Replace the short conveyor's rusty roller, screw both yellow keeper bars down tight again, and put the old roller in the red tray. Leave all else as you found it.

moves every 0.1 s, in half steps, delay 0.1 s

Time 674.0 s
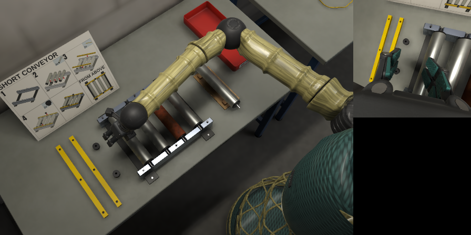C565 R445803371460591508573527563064e551754453

R587504564508502491500e563496557
R588504565511502491500e561496552
R588506565512504489500e559492548
R588508565516504487500e555488540
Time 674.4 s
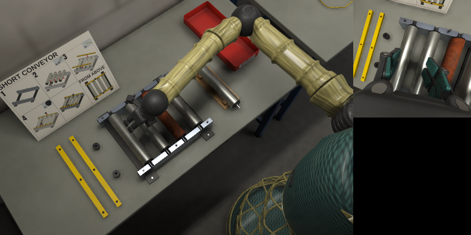C565 R464803385465593515575518563064e565753465

R586508562519504486500
R576506555518504488500
R563504546515504489500
R542504531511504491500
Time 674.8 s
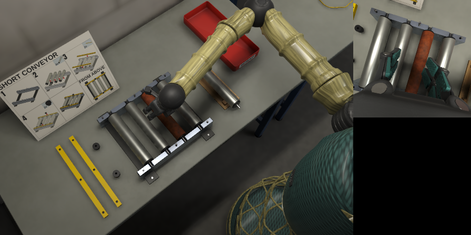C565 R480804397472592527578505563064e575749472

R525504520507504493500
R512502508503502495500
hold
R500500500
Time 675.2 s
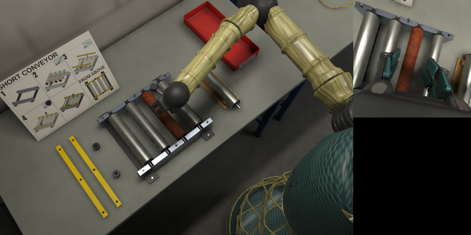C565 R483805400476592530578500562064e577748472

hold
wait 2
R499508497500500500497
R499518497
R498534499
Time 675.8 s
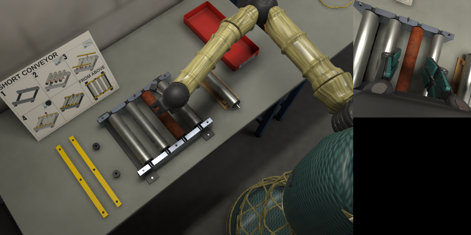C565 R483806400476592531579500562061e577749472

R498548499e497532501
R498564499
R498570499
R499562497
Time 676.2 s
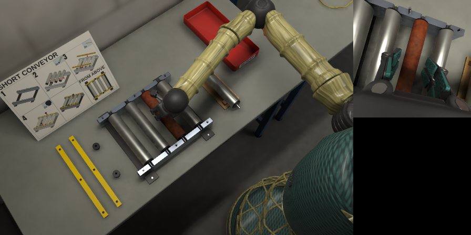C565 R483819400476592530579500562061e576756472

R499548497
R499532497
R500522500
R500510500
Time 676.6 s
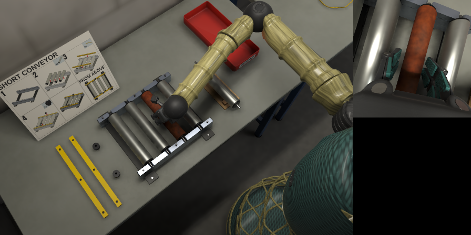C565 R483828399476592530578500562061e575759471

hold
R501498498500500500460
R500500500500500500460
R500500500500500500460
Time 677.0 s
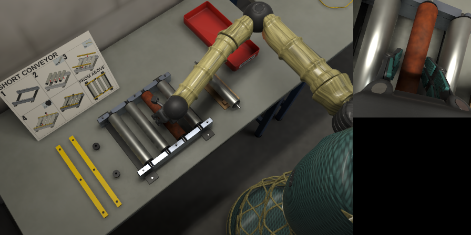C565 R483828399476592530579500562047e576759472

R497500498500500500490
R498498499500500500490
R498492499500500500490
R498482499
R499466497e498488499
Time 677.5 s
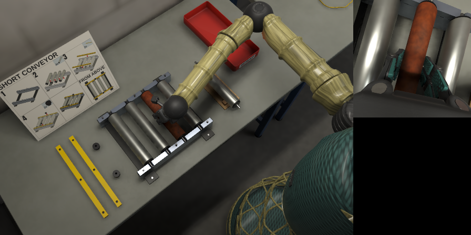C565 R483827400477592530579500562047e575759472

R499452497e500486500
R499446497
R499442497
R501454498
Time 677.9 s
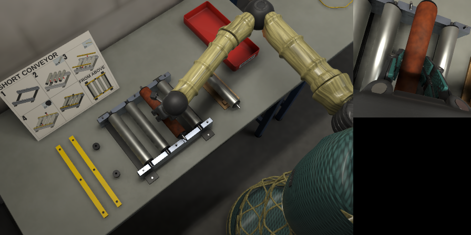C565 R482817399476592530579500562047e576755472

R501468498
hold
R501494498
hold
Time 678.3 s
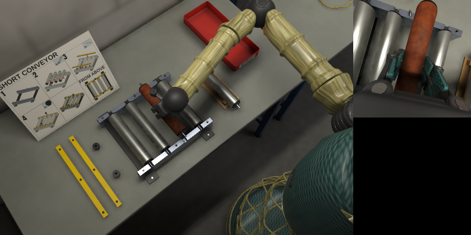C565 R483813399476592530579500562047e576753472

hold
R501484498
R503474502
R521474519
R543480539
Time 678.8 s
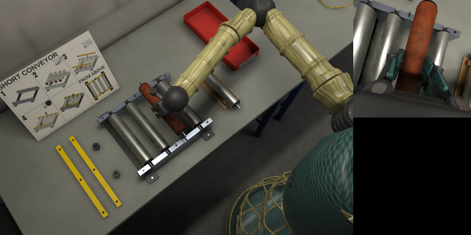C565 R483810400476592530579500562047e578751473

R563488557e578500539
R575496568500500500500e596504544
R578498573e609508546
R578494573
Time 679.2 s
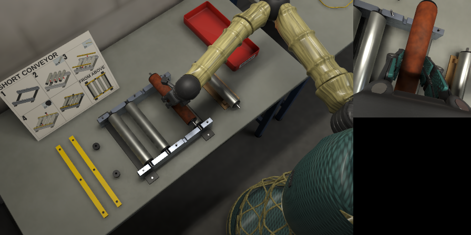C565 R497808413476592530578500562047e598751483

R580500571
R578498573
R578496573
R580494571500500500500
